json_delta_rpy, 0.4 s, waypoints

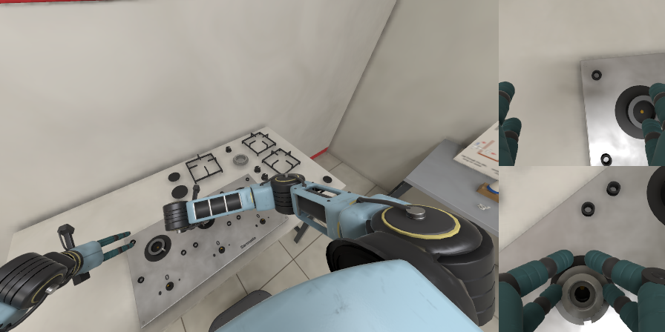R 485 -31 64, 42 -29 -86, -56 -83 0, 9, tips 19 -15 128, 19 10 127, -19 26 131, -19 -26 131. L 460 271 134, 50 0 -87, 0 -100 0, 112, tips 19 66 131, 19 -66 131, -19 -66 131, -19 66 131. Base. Camera 123 -37 671, 59 -33 -74, -48 -87 0

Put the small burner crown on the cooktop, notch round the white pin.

{"right": {"position": {"x": -0.3, "y": -1.4, "z": -0.9}, "rotation": {"roll": -1.4, "pitch": -1.3, "yaw": -2.6}, "thumb": {"thumb_x": 0.0, "thumb_y": 0.8, "thumb_z": 0.0}, "index": {"index_x": 0.0, "index_y": 0.7, "index_z": 0.5}, "middle": {"middle_x": 0.0, "middle_y": -16.5, "middle_z": -4.5}, "ring": {"ring_x": 0.0, "ring_y": 16.2, "ring_z": -4.9}}, "left": {"position": {"x": -0.2, "y": 0.0, "z": -0.2}, "index": {"index_x": 0.0, "index_y": -0.1, "index_z": 0.0}, "middle": {"middle_x": 0.0, "middle_y": -0.1, "middle_z": 0.0}, "ring": {"ring_x": 0.0, "ring_y": 0.1, "ring_z": 0.0}}}
